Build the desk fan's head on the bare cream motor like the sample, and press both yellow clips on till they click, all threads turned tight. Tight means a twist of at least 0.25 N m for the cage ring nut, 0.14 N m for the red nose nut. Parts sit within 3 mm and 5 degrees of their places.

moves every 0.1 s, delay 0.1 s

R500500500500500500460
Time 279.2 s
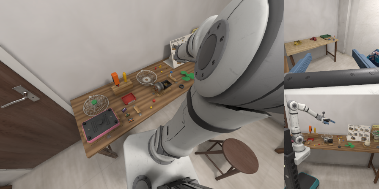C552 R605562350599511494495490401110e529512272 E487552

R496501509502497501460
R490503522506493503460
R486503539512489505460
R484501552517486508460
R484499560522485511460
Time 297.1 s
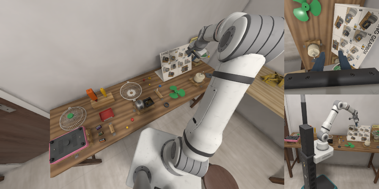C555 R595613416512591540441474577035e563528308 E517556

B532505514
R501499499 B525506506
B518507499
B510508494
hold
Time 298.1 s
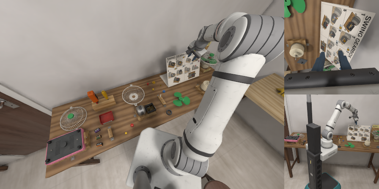C555 R596613416512591540441474577035e563528308 E517556

R471518485501492502500
R457527477502489503500
R449532472502487504500
R446535468501487505500
R446535467501488507500
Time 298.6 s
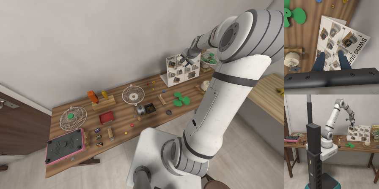C555 R580624407503590543432470567035e559524303 E517556

R446535465499490508500
R446536464498491509500
R446536465496491510500
R446535465495490510500
R445535466495488510500
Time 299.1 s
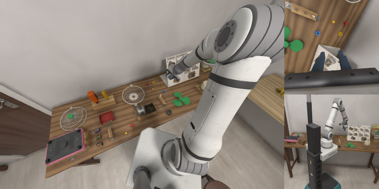C555 R552642389483590540426461555035e553523301 E517556

R444536467495487509500
R443537470495485508500
R444539473495483507500
R448542480495484505500
R454544488496486504500
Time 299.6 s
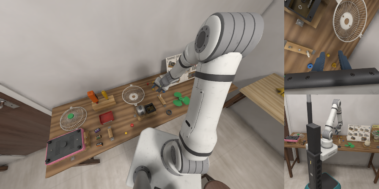C555 R524661373463589526420455540035e546528311 E517556

R466540496497491503500
R479531501
R491517503500499501500
hold
hold
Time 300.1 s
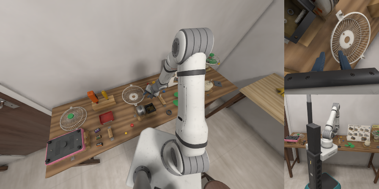C555 R508679370456588516417453530035e538540325 E517556

R500499500
R499501500
R495511501
R490521503
R488526504
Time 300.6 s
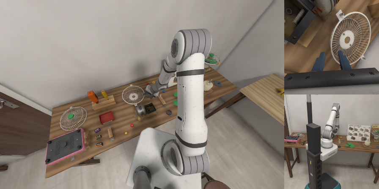C555 R508680370456588516417453530035e538542327 E517556

R488524504
R491519503
R493515503
R494512502
R494510502
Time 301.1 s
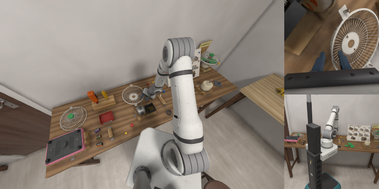C555 R502692372456588516417453530035e533551334 E517556

R496506501
hold
hold
R501500499500500500465
hold
hold
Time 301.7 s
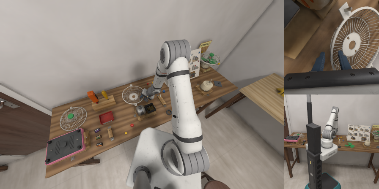C555 R501694372456588516417453530035e532553335 E517556

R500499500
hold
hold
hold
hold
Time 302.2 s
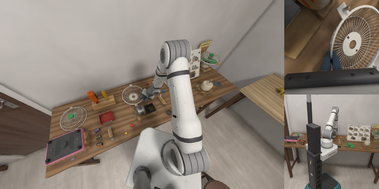C555 R501694372456588516417453530005e532553335 E517556

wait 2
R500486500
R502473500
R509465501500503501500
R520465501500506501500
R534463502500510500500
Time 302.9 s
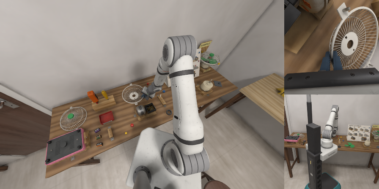C555 R502686373456588517417453532010e534547330 E517556

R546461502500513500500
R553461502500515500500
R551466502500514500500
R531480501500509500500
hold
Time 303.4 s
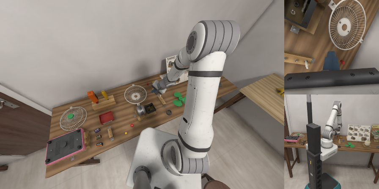C555 R524667374461588526426453549000e547532316 E517556

hold
R491508496500496500535
R482515490499492500500
R473522486500488499500
R470524487501486499500
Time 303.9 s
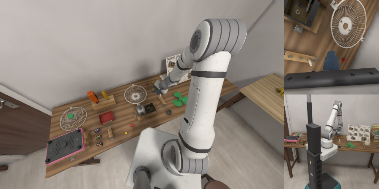C555 R524668372460588525426453547000e547532317 E517556

R476523491500489500500
R484519498
R492511501500498501500
hold
R500499499500500500500
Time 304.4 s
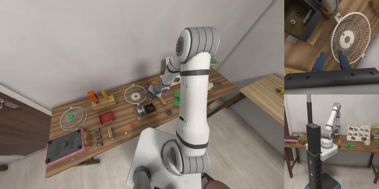C555 R513678368457588519419453536035e541539324 E517556

hold
hold
R495512502
R490523504
R487529506
